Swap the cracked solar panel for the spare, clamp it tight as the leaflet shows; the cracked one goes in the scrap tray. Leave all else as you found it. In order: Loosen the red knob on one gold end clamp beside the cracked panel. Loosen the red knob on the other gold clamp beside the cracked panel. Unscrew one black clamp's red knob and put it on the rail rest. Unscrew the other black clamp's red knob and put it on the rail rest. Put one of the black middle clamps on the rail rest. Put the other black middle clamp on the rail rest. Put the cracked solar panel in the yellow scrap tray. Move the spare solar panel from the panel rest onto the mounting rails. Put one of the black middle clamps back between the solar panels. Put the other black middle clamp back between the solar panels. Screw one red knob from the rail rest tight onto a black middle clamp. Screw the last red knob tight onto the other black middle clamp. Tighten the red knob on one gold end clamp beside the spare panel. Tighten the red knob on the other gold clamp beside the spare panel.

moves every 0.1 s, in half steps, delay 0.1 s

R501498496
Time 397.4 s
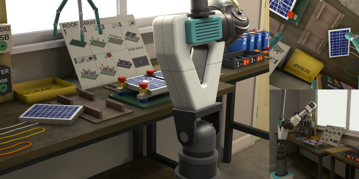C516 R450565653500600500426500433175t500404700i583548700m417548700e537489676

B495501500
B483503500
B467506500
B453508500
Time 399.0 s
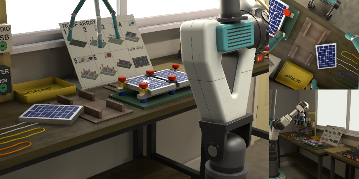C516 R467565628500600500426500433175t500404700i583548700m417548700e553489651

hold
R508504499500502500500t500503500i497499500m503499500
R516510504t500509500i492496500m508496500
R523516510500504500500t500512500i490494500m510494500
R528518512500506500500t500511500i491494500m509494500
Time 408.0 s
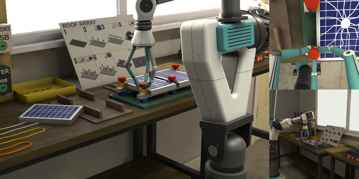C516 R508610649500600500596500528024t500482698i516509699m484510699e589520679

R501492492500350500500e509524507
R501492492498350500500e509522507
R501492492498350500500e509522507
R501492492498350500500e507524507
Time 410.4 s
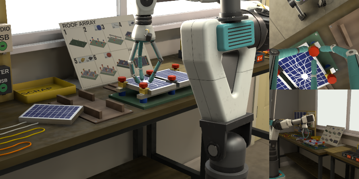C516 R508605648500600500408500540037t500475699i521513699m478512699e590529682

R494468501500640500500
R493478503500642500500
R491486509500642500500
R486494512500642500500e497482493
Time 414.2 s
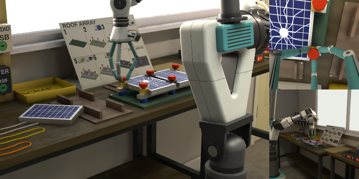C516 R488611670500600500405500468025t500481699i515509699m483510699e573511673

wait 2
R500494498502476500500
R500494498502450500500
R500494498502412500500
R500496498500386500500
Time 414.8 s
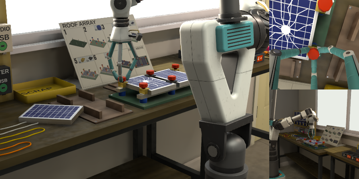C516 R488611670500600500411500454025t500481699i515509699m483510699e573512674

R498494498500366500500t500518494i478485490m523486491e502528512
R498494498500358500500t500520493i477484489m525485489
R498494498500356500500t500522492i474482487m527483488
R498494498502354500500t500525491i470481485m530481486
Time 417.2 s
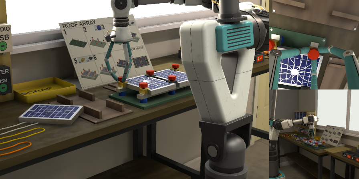C516 R487610671500600500450499587024t500481698i515509699m484509699e576531681

R503494494500374498500t500506498i492494497m508495497
R503494494500400498500t500499500i501500500m500501500
R503494494500438498500t500499500i501501500m499501500
R501496496500468500500t500498500i501500500m499500500
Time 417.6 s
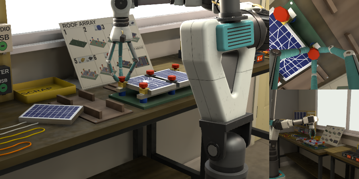C516 R488610670500600500407500537028t500479699i516510699m482511699e576533681

Rt500498500i502500500m499500500
Rt500497500i502500500m499501500
Rt500499500i502500499m499501499
hold
Rt500501500
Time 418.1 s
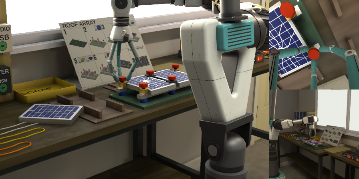C516 R488610670500600500404500528033t500476699i519511699m480512699e576533681

Rt500499500i503501500m499501500
Ri503502501m499501501
R501500496t500498501
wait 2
R500498498
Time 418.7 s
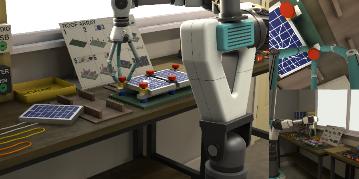C516 R488610670500600500404500528038t500475700i522513699m478513699e576534681

hold
R500496498
R500490498500512500500
R500476498500534500500
R500462498500564500500
R501450496500594500500
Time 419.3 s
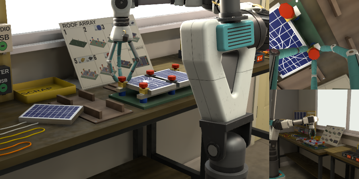C516 R488609670500600500406500534038t500475700i522513699m478513699e576533681

R501450496500616500500t500498500i502501500m498501500e503470494
R502454498500628500500e505466493
R506460503500632500500
R509468507500634500500
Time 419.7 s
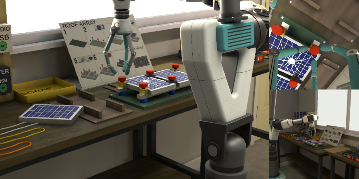C516 R488602670500600500439500579041t500473700i523514700m477513700e577528680

R517478511500634500500
R520490517500634500500e522488501
R525494520500634500500e529488498
R531496525500634500500e532490501
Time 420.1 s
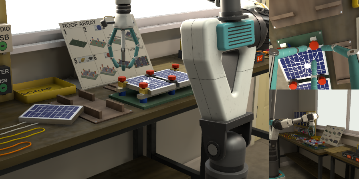C516 R490598672500600500509500600042t500473700i524514700m476514700e579525680

R534496527500632500500e536492501
R538496532500632500500e540494502
R541496535500632500500e542492500
R543498535500634500500e542494500
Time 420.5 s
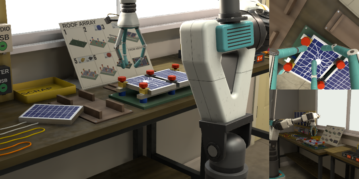C516 R495598677500600500574500567042t500473700i524514700m476514700e584523680

R543498537500634500500e540496500
R543496537500634498500e543492498
R545496535500634498500
R543498537500634498500
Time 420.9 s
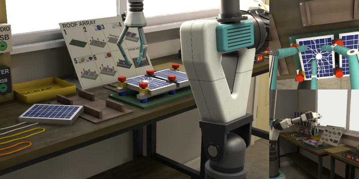C516 R502598683500600500600500499042t500473700i524514700m476514700e591521679

R543498537500634500500
R541498535500634500500e537498498
R538496532500634500500e531490495
R532496527500632498500
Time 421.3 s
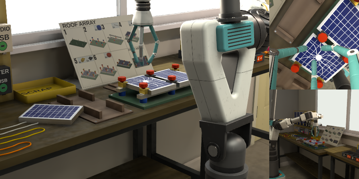C516 R509598690500600500573500432042t500473700i524514700m476514700e598521679

R527500522500632498500
R524504518500632498500
R520512515502634500500
R515520510502634500500
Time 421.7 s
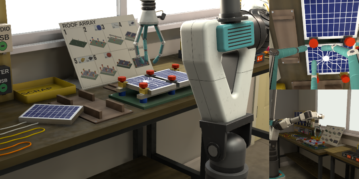C516 R514598694500600499508499400042t500473700i524514700m476514700e602519678

R509530505502634500500e507518505
R506538503500634500500
R502544498500634500500
R500546498500634500500
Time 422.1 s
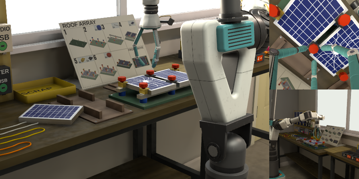C516 R516603696500600500438500421042t500473700i524514700m476514700e603520678

R501538496500622500500
R500524498500600500500
R500510498500570500500t500506500i496497500m504497500
hold
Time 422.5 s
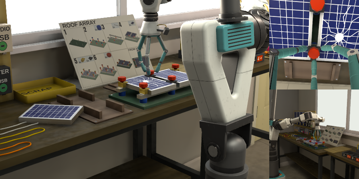C516 R516610696500600500402500479042t500473700i524514700m476514700e603522679

Rt500506500i496497500m504498500
Rt500506500i495498500m505498500
Rt500506500i495498500m505498500
Rt500500499i496498500
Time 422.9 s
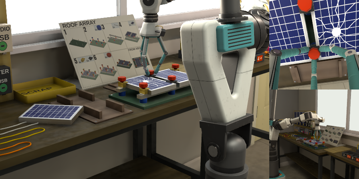C516 R516610696500600500400500495030t500479700i519511700m481511700e602522679

Rt500506498i494496498m507496498
Rt500516494i482489492m519489492
Rt500526490i471483486m530483486
Rt500528489i468482484m532481484
Ri468482485m531481485
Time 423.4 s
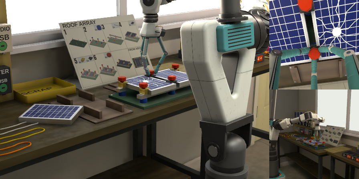C516 R516611696500600500400500495025t500482699i516509699m483510699e602522679

Rt500526491
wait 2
R499494496500478500500e498498500
R499494496500450500500
R499494496500412500500
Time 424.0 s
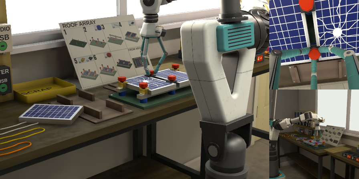C516 R516611696500600500401500486024t500483699i515510699m482508699e602521679

R499494496500384500500t500525491i470480485m533484485
R498494498500366500500i471479485m535486485
R499494496500356500500e503516505
R499494496500354500500
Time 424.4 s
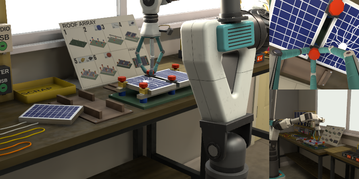C516 R516611696500600500425500434024t500482699i515510699m482508699e603523679

R499494496500352500500
R499494494500352500500
R499494494500352500500e503518505
R499494494500352500500i470479485m534486485
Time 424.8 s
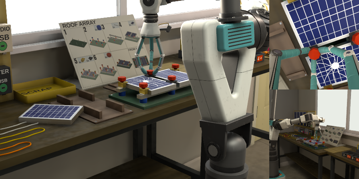C516 R516611697500600500497500400024t500482699i515509699m483508699e603526680

R501494494500352500500
R501494494500352500500e504512503
R501494494500352500500
R501494494500352500500
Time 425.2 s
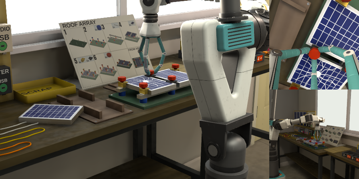C516 R516610696500600500571500429024t500482699i516508699m484510699e603528681

R503494494500352500500
R503494496500354500500i468481484m531484486e506516503
R503494496500354500500
R503494496500354500500e502510502
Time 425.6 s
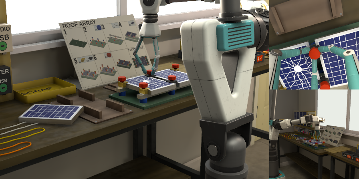C516 R516610696500600500600500503024t500482699i517508699m484510699e604530681

R503494496500352500500
R503494496500352500500
R501494496500352500500e502512502
R500494498500352500500
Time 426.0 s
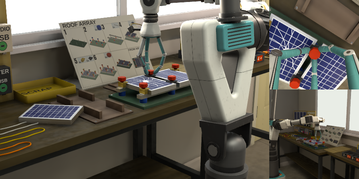C516 R516610696500600500566500575024t500482699i517508699m485510699e604531681

R500494498500352500500t500522493i471484487m527485488
R500494498500354500500t500517495i476487490m522488491e498506502
R500494498500354500500
R500494498500354500500
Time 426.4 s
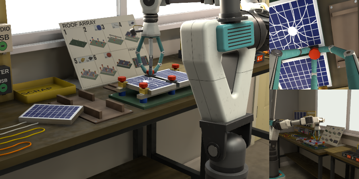C516 R516610696500600500490500600024t500482699i517509699m484509699e604533682

R501494496500356500500t500513496i482489493m517492494
R501494496500374500500t500505499i494496498m506497498
R501494496500400500500t500499500i501500500m499500500e498506502
R501494496500436500500t500499500i501500500m499500500
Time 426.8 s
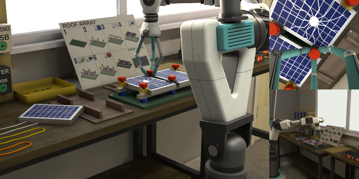C516 R516610696500600500424500565026t500481699i517510699m482510699e604534682

Rt500498500i502500500m499501500
Rt500498500i502500500
Rt500496500i503501500m498503500
Rt500497500
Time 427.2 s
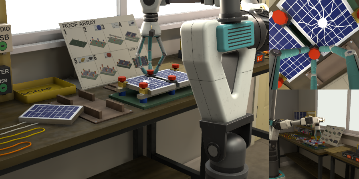C516 R516610696500600500413500549031t500479699i519511700m480511700e604534682

R498498498
R498498498500512500500i501501500
R500498498500534500500t500499500
R500498498500568500500
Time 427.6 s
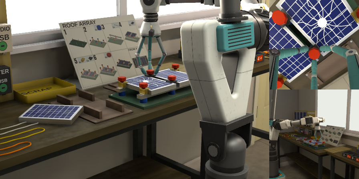C516 R516610696500600500414500551036t500476699i522512700m478513700e604534682

R501498496502604500500e504496499
R501498496502628500500
R499496496500642500500
R498496498500646500500e500490498
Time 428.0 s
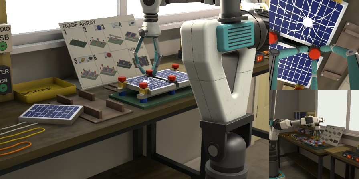C516 R516610696500600500463500593037t500475699i522512700m478513700e604533682

R500498498500648500500
R500498498500648500500
R501496496500648500500
R501498496500648500500e498494500
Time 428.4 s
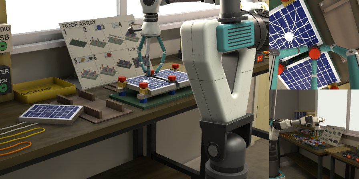C516 R516610696500600500533500594037t500475699i522512700m478513700e604532682

R500498498500650500500
R498498498500650500500
R499496496500650500500e498490500
R498498498500648498500
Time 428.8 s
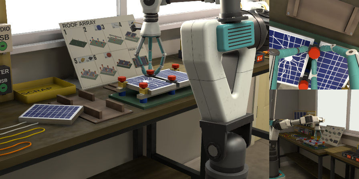C516 R516610696500600500592500539037t500475699i522512700m478513700e604531681

R501496496500648498500
R501498496502648498500
R500498498502648500500e503490496
R500498498502648500500
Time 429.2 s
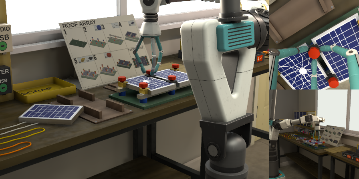C516 R516610696500600500591500459037t500475699i522512700m478513700e604529681

R500496498500648500500
R501496496500650500500e496490497
R500496498500650500500
R500498498500648500500
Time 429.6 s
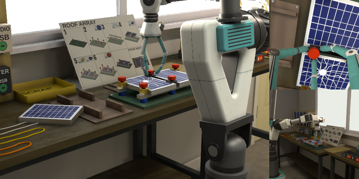C516 R516610696500600500532500405037t500475699i522512700m478513700e604527680

R499498496500648500500e494488497
R500498498500648500500
R499496496500648500500
R501498496500648500500
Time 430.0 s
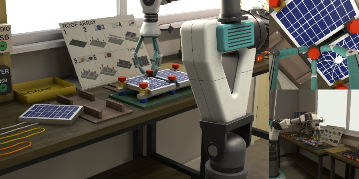C516 R516610696500600500443500418037t500475699i522512700m478513700e603524680

R500498498500648500500e497484495
R500498498500638500500t500505500i495497500m504497500
R498496498500616500500
Ri495497500m504497500
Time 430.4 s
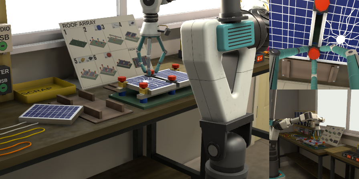C516 R516610696500600500404500473032t500478699i519511700m480512700e603522679

R500498498500512500500t500499500i495497500m501500500
R501498496500452500500t500501499i498499499m502499499
R501498496500402500500t500511497i486493495m513492496
R500498498500372500500t500519494i477487490m523487491
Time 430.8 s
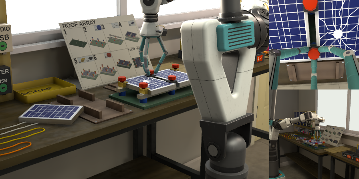C516 R516610696500600500402500479029t500479699i516510700m481510700e603522679

R500496498500356500500t500516495i480487492m522489492e505518505
R501496496500352500500t500517494i477485490m525489490
R499496496500350500500t500516495
R499496496500350500500e501516504
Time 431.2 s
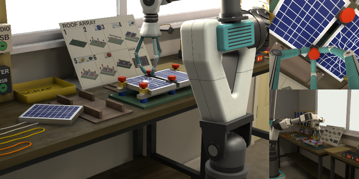C516 R516610696500600500454500411025t500481698i515510699m482508699e603525680

R499494496500350500500t500518494i476484489m526489490
R501494496502350500500t500520493i473482487m529488488
R501494496502350500500t500522492i472481486m531487487e504512503
R501494494500350500500t500523492i470480485m532486486
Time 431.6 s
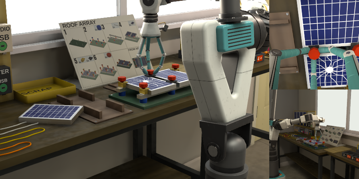C516 R516610696500600500525500403024t500481698i515510699m483509699e603527680

R501494496500350500500t500524491i468480484m533485485
R501494496500350500500
R501494496500350502500m533486486e505514505
R501494496500350500500
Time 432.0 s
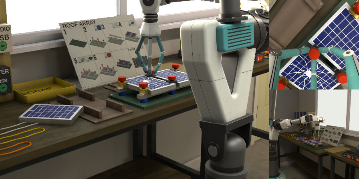C516 R516610696500600500588500453024t500482698i516509699m483508699e603529681

R501494496500350500500
R501494496500350500500e502512502
R501494496500350500500
R501494496500350502500
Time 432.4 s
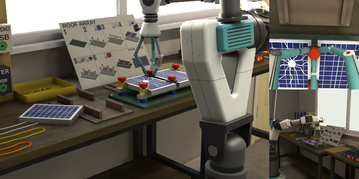C516 R516610696500600500594500534024t500482698i516509699m484509699e604530681

R501494496500350502500e504512503
R501494496500350500500
R501494496500350500500
R501494496500350500500e502512502
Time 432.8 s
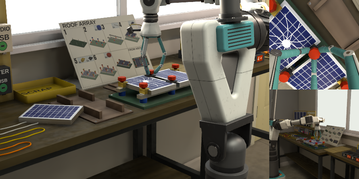C516 R516610696500600500538500592024t500482698i516509699m484509699e604532681

R501494496500350500500
R501494496500350500500i468480485m534486486
R501494496500350500500e500510502
R501494496498362500500t500512496i484490494m518493494
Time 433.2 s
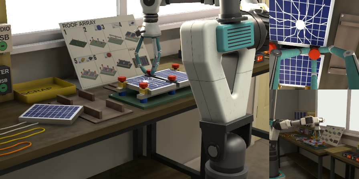C516 R516610696500600500458500591024t500482698i516510699m484509699e604534682

R501494496500384500500t500499500i500499500m500499500
R499494496500418500500i501500500m499500500
R501496496500454500500t500498500i501500500m499500500
R500496498t500498500i502500500m500501500
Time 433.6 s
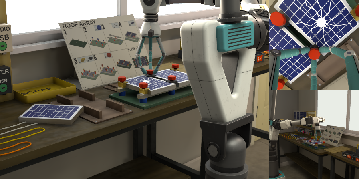C516 R516610696500600500413500549029t500480698i517511700m480510700e605535682

Rt500498500i502501500m500502500
Rt500498500i503501499m499502499
Rt500499500
R499498496500504500500i502501500
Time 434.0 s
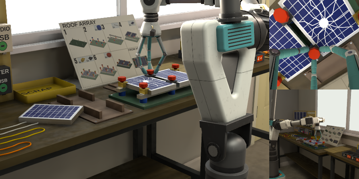C516 R516610696500600500411500545034t500477698i520512699m479511699e604535682

R501498496500522500500t500499500i502501500m499501500
R501498496500548500500t500498501e498496500
R501496496500586498500t500498501i501500500
R500496498500618498500
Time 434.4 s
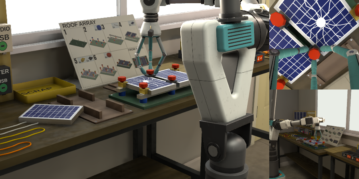C516 R516610696500600500418500558036t500476699i522513699m479512699e604535682

R498496498500638500500t500499500e496492499
R500498498502646500500
R501498496502648500500
R501498496500650500500e502492498
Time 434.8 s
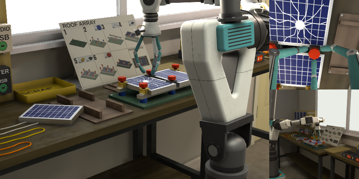C516 R516610696500600500479500598037t500475699i522513699m479512699e604533682

R498498498500650500500
R498496498500650500500
R501496496500650500500
R501496496502650500500e502492498
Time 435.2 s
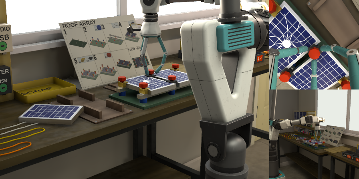C516 R516610696500600500566500575037t500475699i522513699m479512699e604532681

R501496496502650500500
R498496498500650500500
R498498498500650500500e498492500
R500498498500650500500
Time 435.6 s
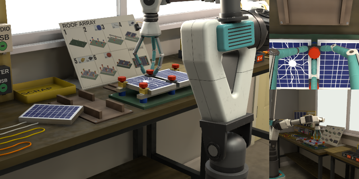C516 R516610696500600500600500501037t500475699i522513699m479512699e604530681

R501498496500648498500
R501498496500648498500e498490498
R498496498500650500500
R500496498502650500500
